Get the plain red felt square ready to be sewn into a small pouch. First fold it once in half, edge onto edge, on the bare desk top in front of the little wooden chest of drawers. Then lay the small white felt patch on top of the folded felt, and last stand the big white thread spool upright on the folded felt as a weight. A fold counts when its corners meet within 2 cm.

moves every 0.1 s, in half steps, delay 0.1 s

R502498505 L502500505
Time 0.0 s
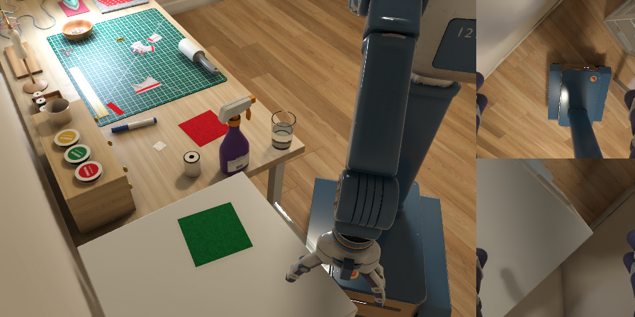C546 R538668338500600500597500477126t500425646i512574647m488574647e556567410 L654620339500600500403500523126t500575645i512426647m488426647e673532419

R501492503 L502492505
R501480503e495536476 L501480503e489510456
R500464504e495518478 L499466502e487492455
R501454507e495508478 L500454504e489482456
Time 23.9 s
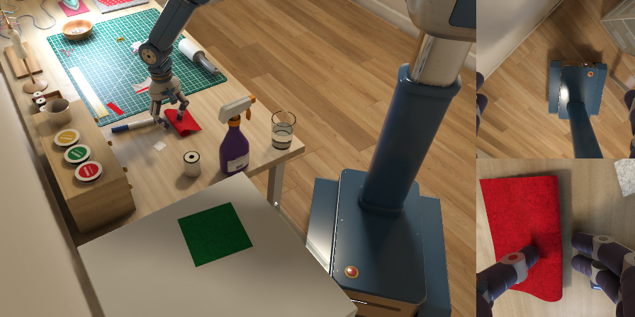C546 R447711493506600497414504449030t500476645i512523647m488523646e492590485 L654595339500600500403500523126t500575645i512426647m488426647e673507419

hold
hold
hold
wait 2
R500498504
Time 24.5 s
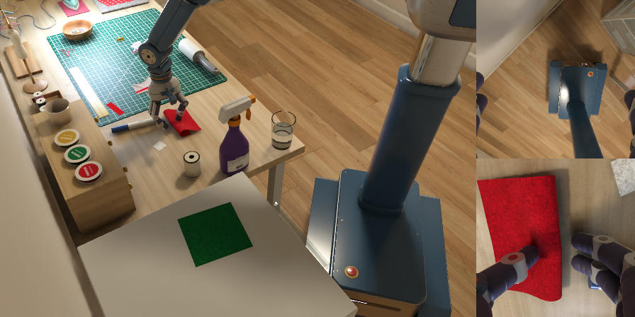C546 R447711493506600496414503449030t500476645i512523647m488523646e492590485 L654595339500600500403500523126t500575645i512426647m488426647e673507419

hold
hold
hold
R501492503497500497500
R501484503494500493500
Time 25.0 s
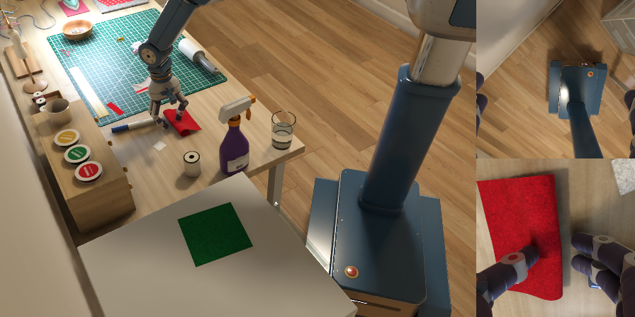C546 R447711493506600496414503449030t500476645i512523647m488523646e492590485 L654595339500600500403500523126t500575645i512426647m488426647e673507419

R504482502493498490500
R507484499492498490500t500496500i500504500m500504500
R510488498492498490500
R512492497495498491500m500504500
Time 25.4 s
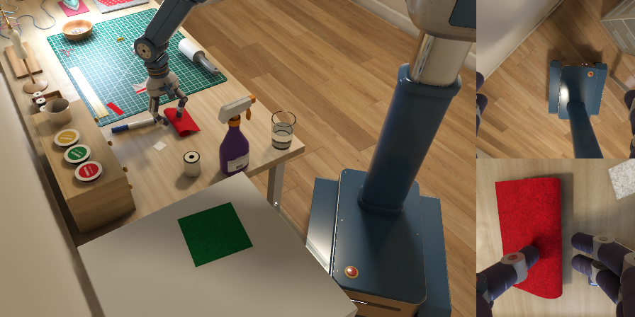C546 R447708493512599492415506448031t500475645i512523647m488523646e492590486 L654595339500600500403500523126t500575645i512426647m488426647e673507419

R510494498498498495500i500502500
hold
hold
hold
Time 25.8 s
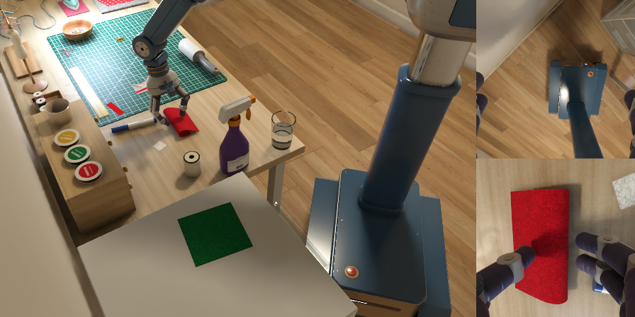C546 R449706492516598490416508447038t500472645i512527647m488527647e492590486 L654595339500600500403500523126t500575645i512426647m488426647e673507419

R502506505502506501500
R501512507503512503500
R501516507504510506500
R499516502505504509500
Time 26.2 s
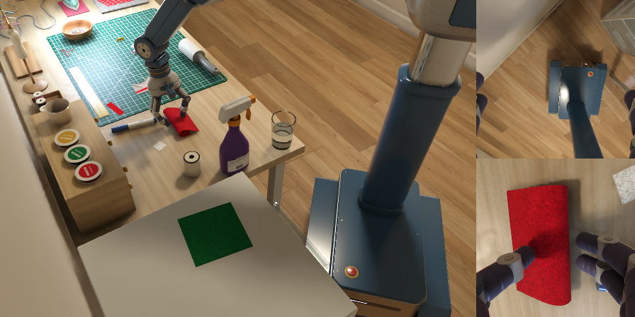C546 R449709493513599491413507452038t500472645i512527647m488527647e492591485 L654595339500600501403500523126t500575645i512426647m488426647e673507419

R496514498507500510500
R491508496507500510500
R489502495506500507500
R487498494504500506500
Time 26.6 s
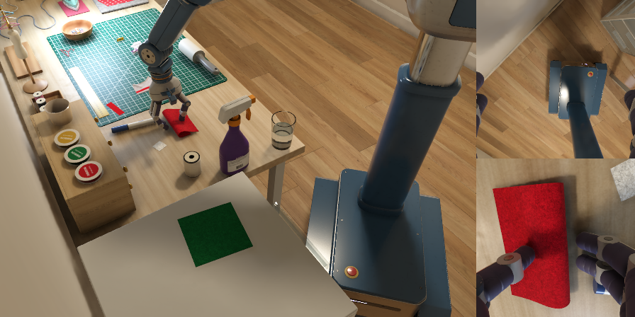C546 R448711492508600495412504453038t500472645i512527647m488527647e492590485 L654595339500600500403500523126t500575645i512426647m488426647e673507419

R487498494502500505500
R489498495504500506500
R489498495504500506500
R489498495502500505500
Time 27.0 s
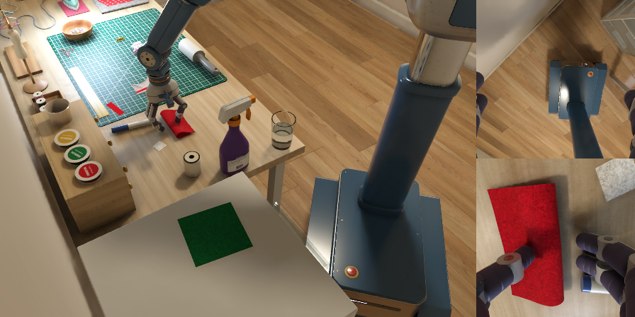C546 R444711490503600498412502453038t500472645i512527647m488527647e492589484 L654595339500600500403500523126t500575645i512426647m488426647e673507419

hold
R499498502
hold
hold
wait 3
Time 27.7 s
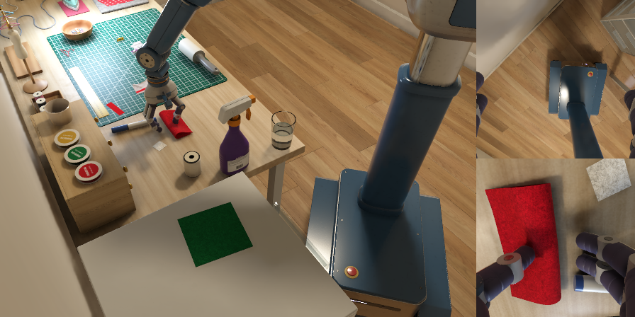C546 R444711490502600498412501453038t500472645i512527647m488527647e492590483 L654595339500600500403500523126t500575645i512426647m488426647e673507419

R506498505499500497500
R513496510498500495500
R517496512496500494500
R517496512494500493500
R517496512494500493500
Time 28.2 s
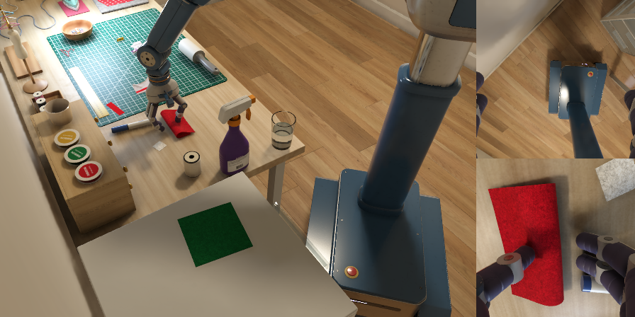C546 R446711491505600497412503453038t500472645i512527647m488527647e492589485 L654595339500600501403500523126t500575645i512426647m488426647e673507419

R515494511494498493500
R509488509495500491500
R503482508496500489500
R500480504494500489500
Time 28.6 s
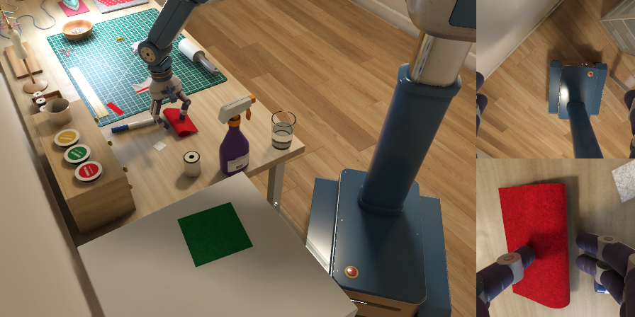C546 R449709493511599493412506452038t500472645i512527647m488527647e492590486 L654595339500600500403500523126t500575645i512426647m488426647e673507419

R499480502493500490500
R499486502
R501494503
hold
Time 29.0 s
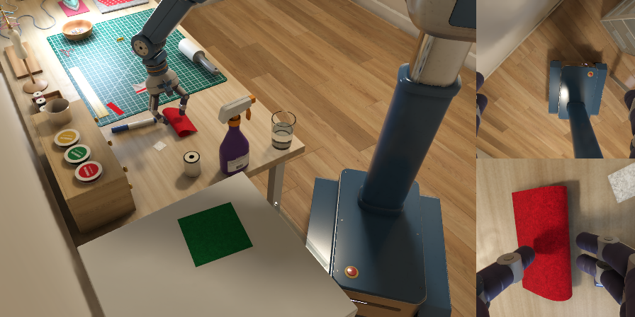C546 R448706493517598490413510452038t500472645i512527647m488527647e492590486 L654595339500600501403500523126t500575645i512426647m488426647e673507419

hold
R498498490500494500500t500506500i500494500m500494500
R493494477500486500500t500502500i500499500m500499500
R486492463502480501500t500505499i500495499m500496499
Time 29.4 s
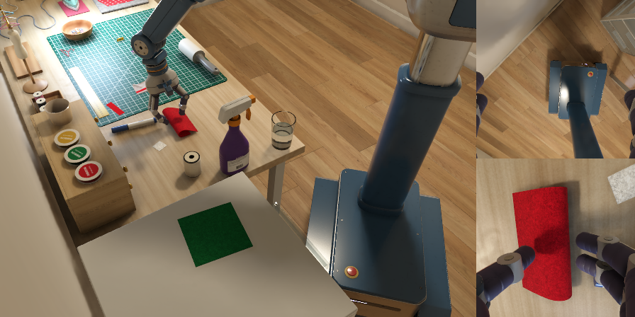C546 R448706492517598490414510450036t500473645i512526647m488526647e492590486 L654595339500600500403500523126t500575645i512426647m488426647e673507419

R484490453503474503500t500505500i500495500m500495500
R485490450503472508500m500496500
R485490450501474512500i500496500m500496500
R485492451502474514500t500504500i500495500m500496500
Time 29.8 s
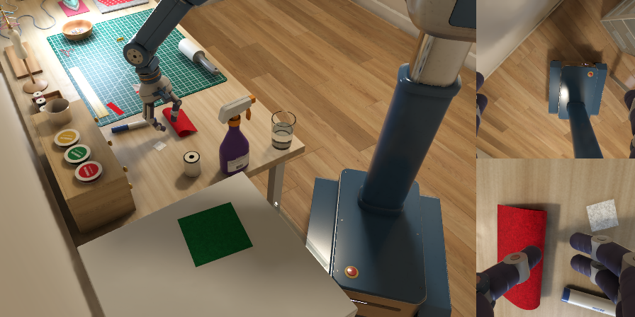C546 R444704481515599495425508434024t500479645i512520647m488521646e492588482 L654595339500600501403500523126t500575645i512426647m488426647e673507419

R487494455502474514500t500504500m500496500
R490494463501480512500t500501500i500499500m500499500
R495492476500488509500t500506498i500495498m500496499
R500492489499494506500t500501500i500499500m500498500
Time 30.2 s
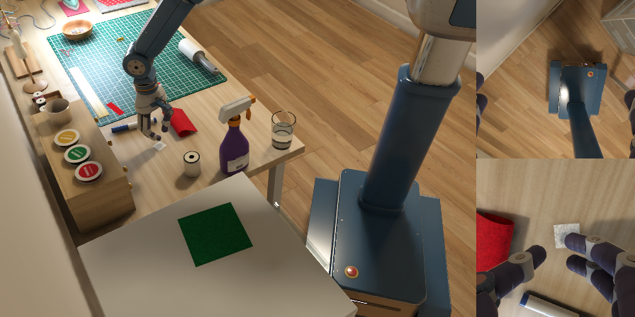C546 R441704471506600498437503423017t500482645i512516647m488517646e492585480 L654595339500600500403500523126t500575645i512426647m488426647e673507419

R504492500499498502500t500504499i500497499m500497499
R505492504t500507498i500494499m500495499
Rt500498501i500501501m500500501
hold
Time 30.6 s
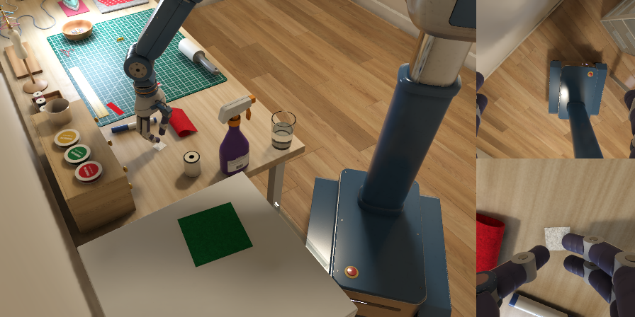C546 R441704470505600498438502422007t500488644i512512645m488513645e492585480 L654595339500600500403500523126t500575645i512426647m488426647e673507419

Rt500495502i500504501
hold
hold
R506492505
